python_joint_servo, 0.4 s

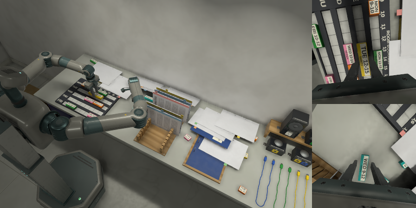R joints 83 51 -90 95 85 -85 -80, 632 -346 64, 0 0 -100, 83 56 0, 54. L joints 84 18 -93 99 -96 86 -8, 570 16 56, -1 0 -100, 100 1 -1, 35. Torso joints 656. Base. Camera -234 -987 1387, 56 30 -77, 49 -87 2
right.servo_j([1.452, 0.894, -1.570, 1.652, 1.485, -1.483, -1.402])
right.gripper.move(0.054)
left.servo_j([1.466, 0.318, -1.630, 1.732, -1.683, 1.500, -0.136])
left.gripper.move(0.035)
torso.move(0.656)
base.move(0.000, 0.000, 0.000)

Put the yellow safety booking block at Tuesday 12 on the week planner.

right.servo_j([1.451, 0.891, -1.570, 1.654, 1.484, -1.482, -1.398])
left.servo_j([1.463, 0.321, -1.632, 1.731, -1.687, 1.497, -0.139])
left.gripper.move(0.025)
